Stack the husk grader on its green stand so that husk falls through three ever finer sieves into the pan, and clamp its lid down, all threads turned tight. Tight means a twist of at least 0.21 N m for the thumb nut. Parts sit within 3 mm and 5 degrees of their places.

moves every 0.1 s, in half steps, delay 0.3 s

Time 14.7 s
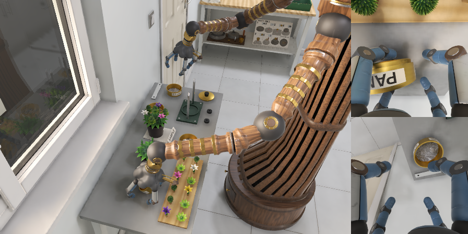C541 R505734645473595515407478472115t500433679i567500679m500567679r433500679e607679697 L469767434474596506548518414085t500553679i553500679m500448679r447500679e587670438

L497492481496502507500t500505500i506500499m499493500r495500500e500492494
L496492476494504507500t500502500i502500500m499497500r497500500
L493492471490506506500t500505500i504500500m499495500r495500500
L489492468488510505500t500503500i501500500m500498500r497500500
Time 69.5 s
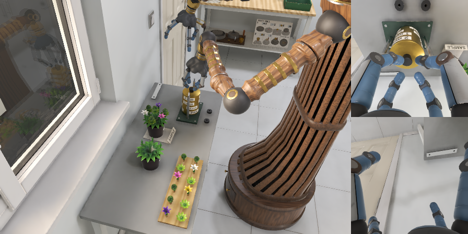C541 R505701667472595512410478463169t500406679i643500660m500595679r356500660e606647719 L524720577478597505550516415042t500531678i531500678m500470678r469500678e564670472

R475570438494522490500 L511452408501494504500e519456416
R475570438494520492500 L512458406501494502500e533470418
R475572438493520494500 L510460404500494502500e531448411
R475572438493520494500 L510462404499494504500e537444412
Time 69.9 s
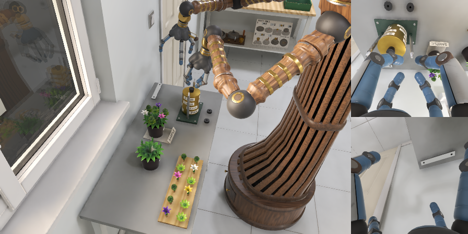C541 R499717654483598512403486481169t500406679i643500660m500595679r356500660e593655706 L525706560473596505553519417043t500531679i532500679m500469678r469500679e567661454

R474574442495518495500 L510462404499494504500e550462418
R475576444493518496500 L511464408501494502500e558480428
R478576447491520496500 L509466416501494504500e557484438
R482574456491522494500 L509474434e544484458
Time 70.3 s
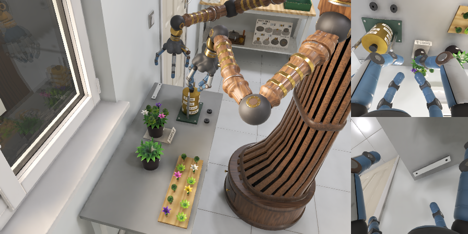C541 R493733640491599509400492497169t500406679i643500660m500595679r357500660e584663692 L527698539470595505556522420043t500531679i532500679m500469678r469500679e576652435

R485568469491522494500 L505482456500496502500
R489550485490520498500 L504490478
R497532495492514500500
R500512502496506501500 L501498502498500500500
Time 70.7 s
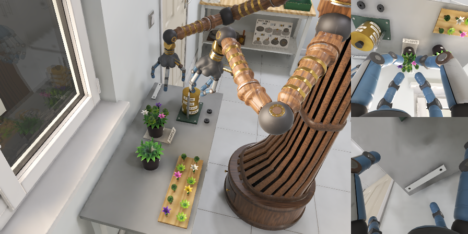C541 R489749630498600505401497511169t500406679i643500660m500595679r357500660e579668682 L529692524468594505557524422043t500531679i532500679m500469678r469500679e586650425

R504502501
hold
hold
hold
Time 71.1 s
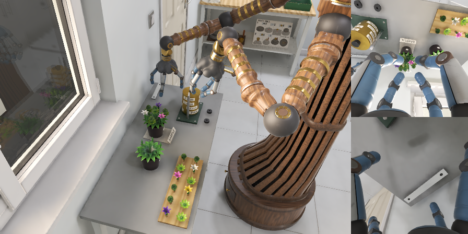C541 R488757628500600500403500522169t500406679i643500660m500595679r357500660e579671677 L529691521467594504558524422043t500531679i532500679m500469678r469500679e588649424

hold
R501498502 L503498503
R499498504 L503498505
hold
hold
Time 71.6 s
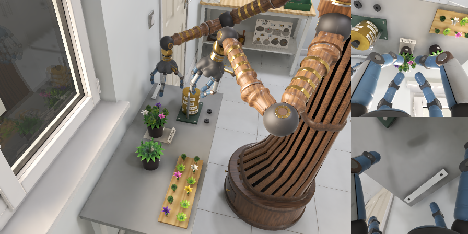C541 R488757628500600500402500522169t500406679i643500660m500595679r357500660e579671677 L529691521467594504559523422043t500531679i532500679m500469678r469500679e587649424

hold
R501522502e492500490
R501544502e492506482
R500552502e496510476
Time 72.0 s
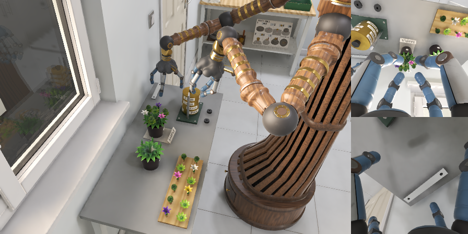C541 R487757628500600500402500522169t500406679i643500660m500595679r357500660e579671677 L529691521467594504559523422043t500531679i532500679m500469678r469500679e587649424

R500546502
R501536502
R504524501
R504510501
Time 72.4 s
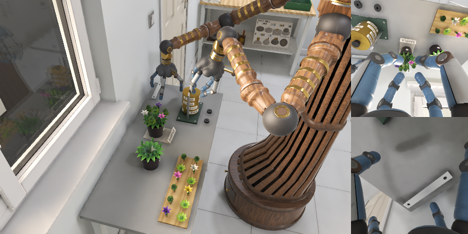C541 R487766629501600500402501522169t500406679i643500660m500595679r357500660e579673674 L529691521467594504559523422043t500531679i532500679m500469678r469500679e587649424

R502502500
hold
Rt500503500i503500498m500497500r497500498
Rt500508500m500492500
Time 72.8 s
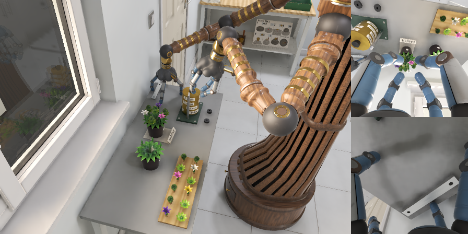C541 R487771629500600500402500522169t500406679i643500660m500595679r357500660e579674672 L529691521467594504559523422043t500531679i532500679m500469678r469500679e587649424

Rt500511500m500488500
Rt500509500m500488500
Rt500506500m500501500
Rt500504500m500504500
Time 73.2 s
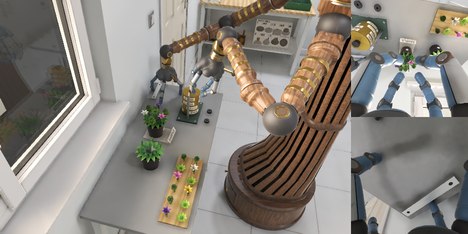C541 R487771629500600500402500522158t500411679i645500658m500589679r355500658e579674672 L529691521467594504559523422043t500531679i532500679m500469678r469500679e587649424

Rt500505500
Rt500507500
Rt500508500
Rt500506500
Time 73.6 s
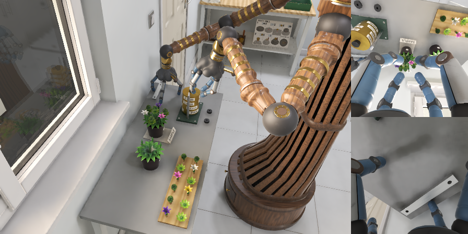C541 R487771629500600500402500522147t500421679i646500657m500587679r354500657e579674672 L529691521467594504559523422043t500531679i532500679m500469678r469500679e587649424

Rt500504500
hold
Rt500504500
Rt500509500
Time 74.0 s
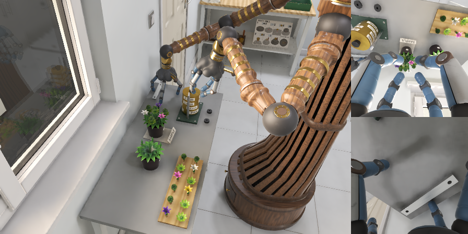C541 R487771629500600500402500522139t500429679i646500657m500588679r354500657e579674672 L529691521467594504559523422043t500531679i532500679m500469678r469500679e587649424

Rt500511500
Rt500511500
Rt500512500
Rt500512500
Rt500501499m500496500
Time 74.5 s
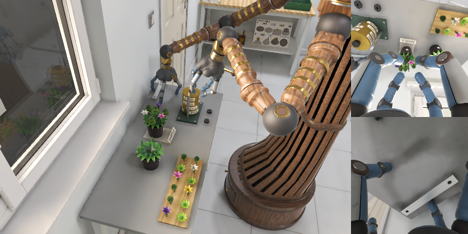C541 R487771629500600500402500522130t500438679i646500657m500588679r354500657e579674672 L529691521467594504559523422043t500531679i532500679m500469678r469500679e587649424

Rt500506498i496500503m500483501r504500504
Rt500505499i501500500m500496500r500499500
Rt500503501r499500499
Rt500504499i502500499m500497499r499500499
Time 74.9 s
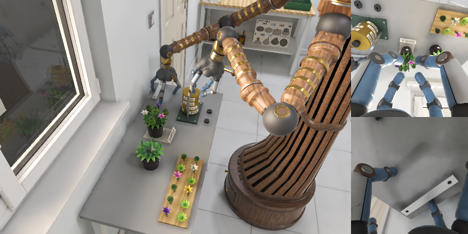C541 R487771629500600500402500522116t500449678i646500658m500585679r354500657e579674672 L529691521467594504559523422043t500531679i532500679m500469678r469500679e587649424

Rt500511496i496500504m500483499r501500500
Rt500501499i499500500m500499500r497500497
Rt500501499m500496500r497500497
Rt500506498i498500501m500484498r498500498
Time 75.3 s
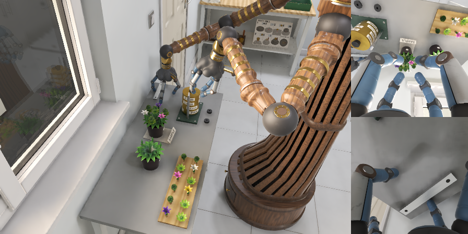C541 R487771629500600500402500522102t500456677i646500657m500578679r357500660e579674672 L529691521467594504559523422043t500531679i532500679m500469678r469500679e587649424

Rt500515494i497500503m500469495r503500502
Rt500497500i506500495m500498500r495500495
Rt500498500i505500495m500498501r495500495
Rt500497502i501500499m500495500r495500496
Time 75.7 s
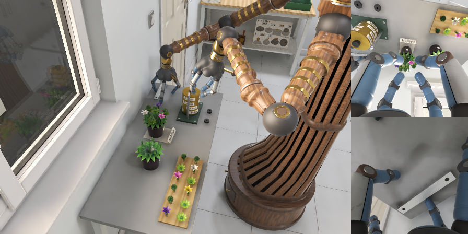C541 R487771629500600500402500522081t500464674i639500664m500564678r360500663e579674672 L529691521467594504559523422043t500531679i532500679m500469678r469500679e587649424

Rt500502500i496500503m500488498r499500499
Rt500491504i504500497m500501501r492500493
Rt500496501i504500496m500499501r492500493
Rt500493502i504500496m500493500r491500492
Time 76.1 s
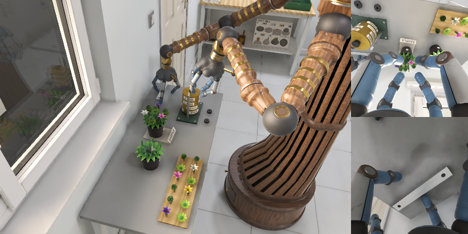C541 R487771629500600500402500522070t500464674i642500661m500554677r362500664e579674672 L529691521467594504559523422043t500531679i532500679m500469678r469500679e587649424

Ri502500498r495500496
Rr495500496
Rm500496500r497500497
Ri504500496m500497500r499500499
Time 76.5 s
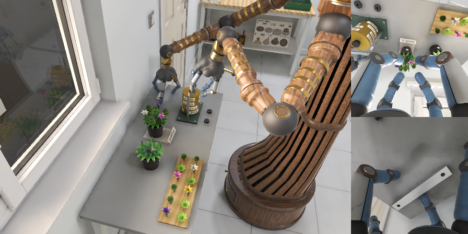C541 R487771629500600500402500522072t500457677i642500661m500549678r357500660e579674672 L529691521467594504559523422043t500531679i532500679m500469678r469500679e587649424

hold
R500498502t500503496i502500498m500499500
R484500504500502500500t500508490m500501500
R472502505500504500500t500512487i503500497m500501500
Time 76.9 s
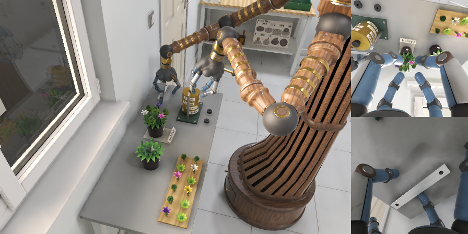C541 R487771629500600500402500522069t500456677i643500660m500544678r356500659e579674672 L529691521467594504559523422043t500531679i532500679m500469678r469500679e587649424

R474506506500504500500t500510491
R482510506500504500500t500505500i502500498m500492497r500500499
R491510504t500502502i499500500m500484493r503500502
R500512502t500507499i496500503m500479490r506500505
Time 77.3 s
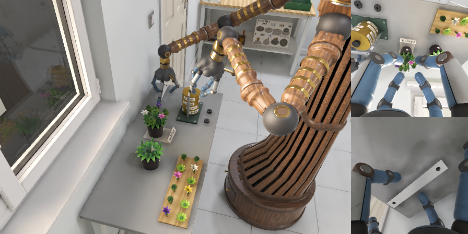C541 R483771629500600500403500524058t500466665i642500661m500544677r356500659e575673668 L529691521467594504559523422043t500531679i532500679m500469678r469500679e587649424

R504510501t500508495i494500505m500481490r506500505
R504506501t500508494i495500503m500485486r505500504
R502504500t500496499i507500494m500509497r494500495
R502504500t500493502i509500493m500514500
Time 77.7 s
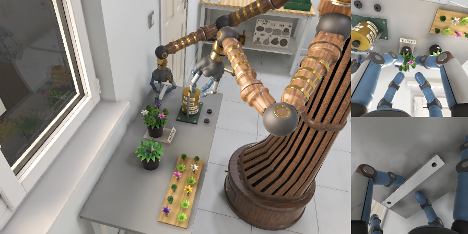C541 R481774630501600500403501525030t500473665i635500666m500523668r364500666e574673666 L529691521467594504559523422043t500531679i532500679m500469678r469500679e587649424

R502504500t500492503m500514503
R502504500t500497501i507500494m500505501r495500496
Rr495500496
Rr495500496
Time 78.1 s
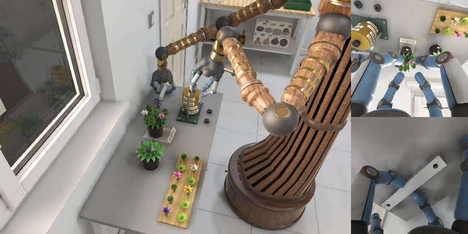C541 R481775630500600500403500525037t500471663i641500662m500527662r363500665e574673665 L529691521467594504559523422043t500531679i532500679m500469678r469500679e587649424

Rt500504500m500497500r494500495
Rt500510500m500491500
Rt500512500m500488500
Rt500501498i502500498m500497498r499500499
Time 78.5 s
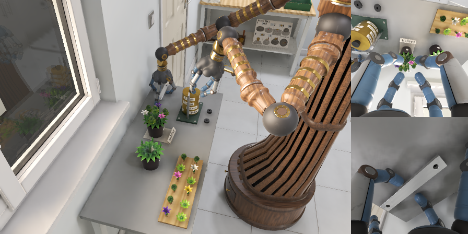C541 R481775630500600500403500525041t500470663i644500660m500530663r358500661e574673665 L529691521467594504559523422043t500531679i532500679m500469678r469500679e587649424

Rt500502496i499500501m500494494r503500503
Rt500506493i495500504m500488489r507500506
Rt500508494i492500507m500487490r508500506
Rt500510494i491500507m500487492r508500506
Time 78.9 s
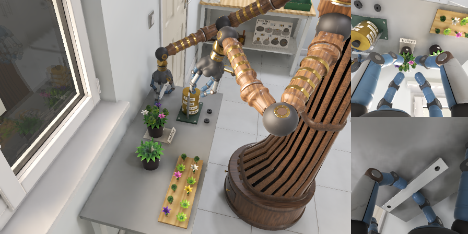C541 R481775630500600500403500525025t500478662i644500660m500522662r354500658e574673665 L529691521467594504559523422043t500531679i532500679m500469678r469500679e587649424

Rt500509495r508500506
Rt500509495i492500506r508500505
R504500501502500500500t500510494i492500506m500485491r508500505
Rr508500505
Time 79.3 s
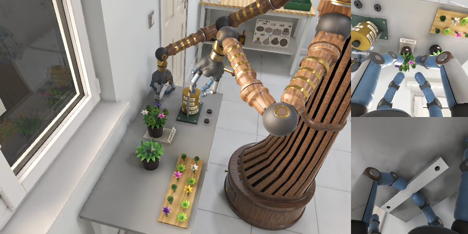C541 R481775630500600499403500525021t500480660i638500664m500520659r364500665e574673665 L529691521467594504559523422043t500531679i532500679m500469678r469500679e587649424

Rr508500505
R503494503t500511493i493500505m500484489r509500505
R503470503
R502440500e491478518
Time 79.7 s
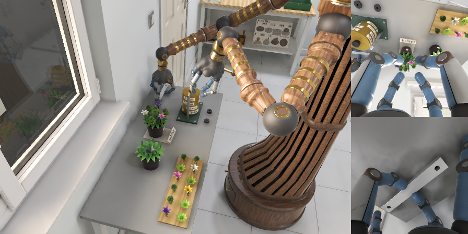C541 R481775630500600499403500525020t500480661i636500666m500520660r373500671e575673666 L529691521467594504559523422043t500531679i532500679m500469678r469500679e587649424

R505412497r503500501e490470531
R510398492e494470532
R517396484e495474528
R523400475r501500500e495476521
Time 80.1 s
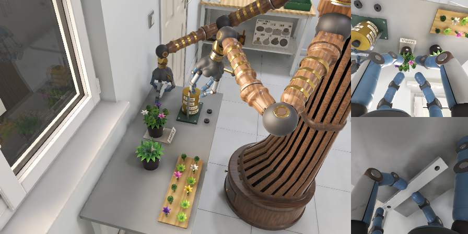C541 R481767630499600500403500525020t500480661i630500670m500520661r381500676e575670672 L528691521467594504559523422043t500531679i532500679m500469678r469500679e587649424

R534406465e497480518
R542414455499498498500e497484512
R551426445e497492505
R557436438e496496499
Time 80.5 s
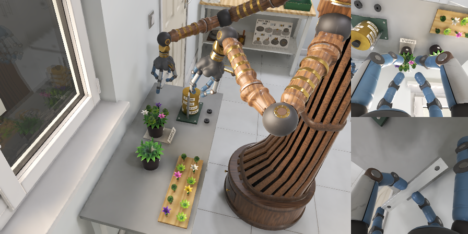C541 R484748626499600500403499525020t500480661i630500671m500520661r384500677e576667677 L529691521467594504559523422043t500531679i532500679m500469678r469500679e587649424

R562446433e496500493
R565454430
R568460427
R568462427
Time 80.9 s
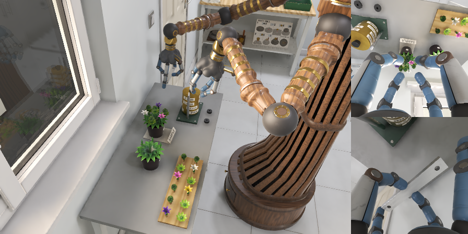C541 R494732615499600500403499524020t500480661i630500671m500520661r384500677e577665680 L529691521467594504559523422043t500531679i532500679m500469678r469500679e587649424

R569464425e481488485
R569470425e474474487
R568480429e476480481
R562496435498498500500e475478483
